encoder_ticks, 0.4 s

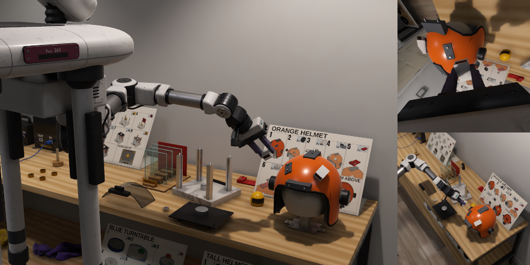R joints -30 99 90 110 114 57 72, 778 -298 276, 52 -43 -73, -12 81 -57, 29. Torso joints 679. Base. Camera -626 -981 752, 80 55 -26, 57 -82 2
1706,3169,3069,3304,3342,2692,2870,29,679,0,0,2048

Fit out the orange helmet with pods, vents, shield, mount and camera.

1768,3176,3071,3263,3354,2695,2865,0,679,0,0,2048
